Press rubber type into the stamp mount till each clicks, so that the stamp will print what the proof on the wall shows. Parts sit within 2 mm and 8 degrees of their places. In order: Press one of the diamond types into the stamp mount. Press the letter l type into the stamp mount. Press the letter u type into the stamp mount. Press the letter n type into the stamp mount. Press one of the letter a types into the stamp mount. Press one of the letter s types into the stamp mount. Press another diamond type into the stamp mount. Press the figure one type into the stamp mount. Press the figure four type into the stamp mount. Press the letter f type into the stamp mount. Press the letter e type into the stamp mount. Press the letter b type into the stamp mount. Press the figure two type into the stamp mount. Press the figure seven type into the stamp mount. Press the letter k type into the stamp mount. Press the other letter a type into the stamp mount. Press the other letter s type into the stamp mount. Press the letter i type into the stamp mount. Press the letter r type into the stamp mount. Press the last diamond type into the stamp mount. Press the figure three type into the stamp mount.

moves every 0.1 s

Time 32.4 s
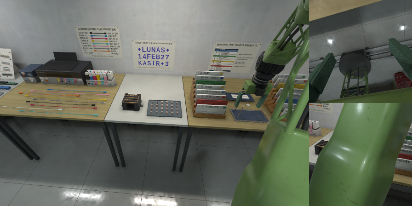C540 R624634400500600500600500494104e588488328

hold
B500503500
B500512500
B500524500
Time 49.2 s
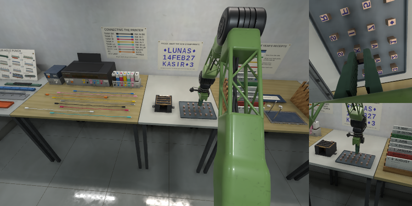C540 R581686461500600500505500600013e572534389

R452479515
R451480515
R451482515
R451484515
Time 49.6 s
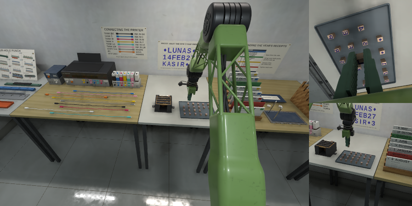C540 R560678467500600500506500600013e558530388

R450485516
R449486516
R449488516
R449491515
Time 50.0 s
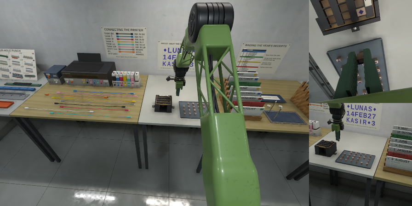C540 R541673473501600500506500600013e544531388

R450498515
R454504514500501500500
R469510510
R484512505
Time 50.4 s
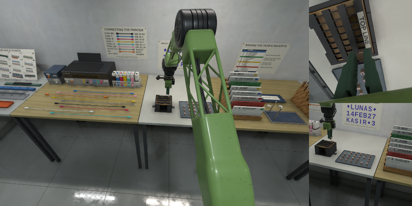C540 R522674478501600500507500600013e533535391

R494508502
hold
hold
hold
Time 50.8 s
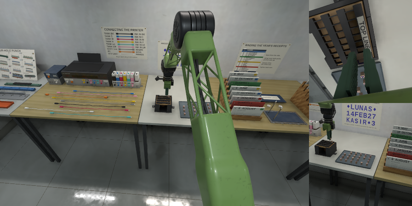C540 R521676478500600500507500600013e532537392

R500505499
R500509499
R500512500
R500511500
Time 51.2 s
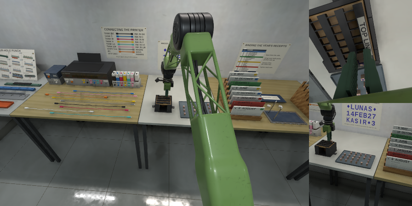C540 R521680478501600500507500600013e532538393

R500510500
R500509500
R500507500
R500503500
R500501500
